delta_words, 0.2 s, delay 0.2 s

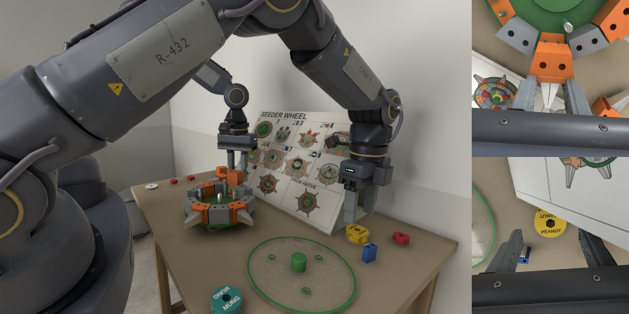R 266 236 436, 0 100 0, 85 0 53, 65. L 3 206 639, 0 100 0, -89 0 46, 29. Base. Camera 300, 0 24 97, 100 2 0

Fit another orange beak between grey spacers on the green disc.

R right 0 L left 2 down 20 near 3 close 27
